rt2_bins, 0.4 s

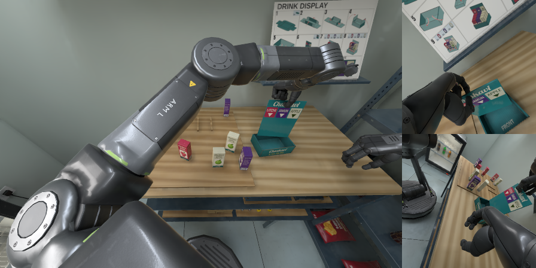R 587 -249 133, 0 -1 -100, -26 97 -1, 31, tips 15 24 124, 24 70 126, 7 70 126, -10 40 66, -22 39 60. L 658 42 228, 2 -2 -100, -81 -59 0, 0, tips 19 -42 105, 21 -55 107, 6 -45 63, -10 -43 56, -22 -42 51. Base. Head 35 43. Camera 77 45 543, 58 41 -70, 57 -82 -2

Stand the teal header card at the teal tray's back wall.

0 128 128 128 128 128 128 173 128 128 128 128 128 128 128 128 128 128 128 128 128 128 128 130 130 113 128 123 128 255 128 128 128 128 128 128 128 128 128 128 128 128 128 128 128 128 128 128 128 128
